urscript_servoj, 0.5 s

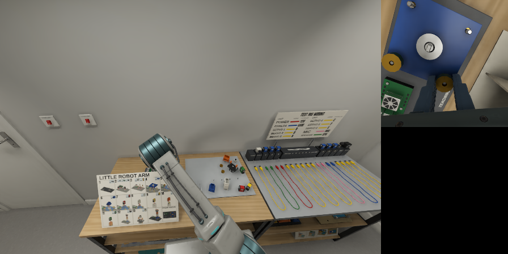R joints -41 59 -21 88 30 39 72, 572 258 70, 0 0 -100, -92 -40 0, 23. Torso joints 589. Base. Camera 12 140 858, 81 -10 -57, -12 -99 0
servoj([-0.7101, 1.0277, -0.3665, 1.5332, 0.5182, 0.6754, 1.2614])
rq_move(201)
set_torso([0.589])
set_base([0.000, 0.000, 0.0000])

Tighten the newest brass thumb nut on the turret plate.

servoj([-0.8543, 1.0887, -0.5952, 1.5383, 0.8008, 0.7652, 2.1854])
rq_move(255)
set_base([0.000, 0.000, -0.0003])
